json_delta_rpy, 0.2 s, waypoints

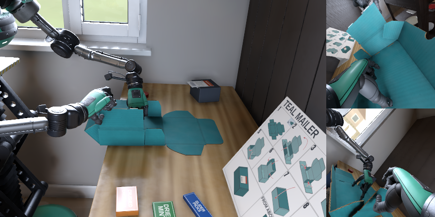R 418 -69 988, 41 63 -66, 33 57 75, 27, tips 15 18 106, 16 76 107, 6 44 74, -10 40 66, -22 39 60. L 492 89 854, 1 -1 -100, -20 98 -1, 67, tips 15 10 122, 15 -100 125, 6 -44 74, -10 -40 66, -21 -39 60. Base. Camera 563 -953 1419, 4 90 -43, 100 -2 5

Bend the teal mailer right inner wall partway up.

{"right": {"position": {"x": -1.2, "y": 47.4, "z": 3.8}, "rotation": {"roll": -3.0, "pitch": 3.3, "yaw": 1.9}, "grip": 0.27, "thumb": {"thumb_x": 0.3, "thumb_y": 0.3, "thumb_z": -0.3}, "index": {"index_x": -0.1, "index_y": 0.0, "index_z": -0.1}, "middle": {"middle_x": 0.5, "middle_y": -1.1, "middle_z": -0.2}, "ring": {"ring_x": 0.0, "ring_y": 0.1, "ring_z": -0.2}, "little": {"little_x": 0.2, "little_y": 0.0, "little_z": 0.0}}, "left": {"position": {"x": -1.8, "y": 2.2, "z": -7.2}, "rotation": {"roll": 0.6, "pitch": 0.4, "yaw": 0.0}, "grip": 0.54, "thumb": {"thumb_x": 0.8, "thumb_y": -2.5, "thumb_z": 1.1}, "index": {"index_x": 1.4, "index_y": 8.5, "index_z": 1.8}, "middle": {"middle_x": 0.0, "middle_y": 0.0, "middle_z": 0.3}, "ring": {"ring_x": -0.1, "ring_y": -0.4, "ring_z": -0.3}, "little": {"little_x": 0.2, "little_y": -0.4, "little_z": -0.9}}}
